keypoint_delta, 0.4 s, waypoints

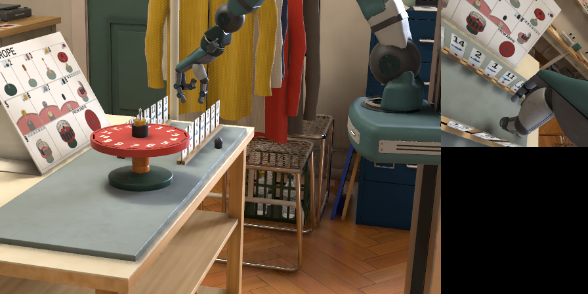R -65 424 1884, 7 100 -4, -89 8 45, 22, tips 15 21 124, 15 73 125, 7 44 74. Camera 541, 1 28 96, 100 -2 0

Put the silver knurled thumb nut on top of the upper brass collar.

R521534591505498489504501505t500500500i500500500m500500500
